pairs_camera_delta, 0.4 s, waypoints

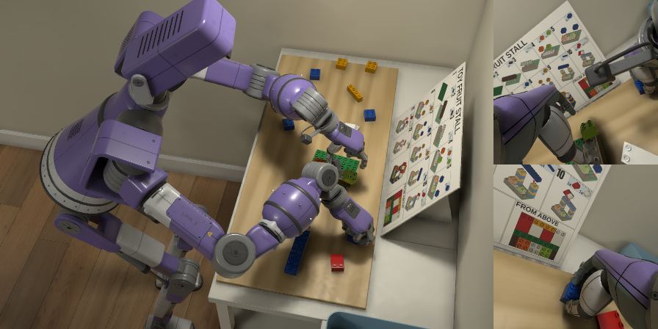R 281 180 1702, 5 62 78, 84 40 -37, 25, tips 14 27 124, 23 68 125, 5 68 125, -11 43 56. L 269 -3 1761, 6 62 79, -98 -12 17, 46, tips 15 -5 124, 15 -89 125, 6 -44 75, -10 -40 66. Base. Camera 1498, -5 -61 -79

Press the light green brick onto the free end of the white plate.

R: position x=-1 y=+0 z=-1 rotation rx=+0.1 ry=-0.6 rz=-0.5 grip=-14 thumb thumb_x=+3 thumb_y=+32 thumb_z=-13 index index_x=-1 index_y=-18 index_z=-6 middle middle_x=+0 middle_y=-15 middle_z=-6 ring ring_x=+0 ring_y=+0 ring_z=+0 | L: rotation rx=+0.0 ry=-0.4 rz=-0.6 grip=-15 thumb thumb_x=+0 thumb_y=-9 thumb_z=+0 index index_x=+0 index_y=+12 index_z=+0 middle middle_x=-1 middle_y=+0 middle_z=+0 ring ring_x=+0 ring_y=+0 ring_z=+0 | base forward=+0 left=+0 turn_left=+0.0
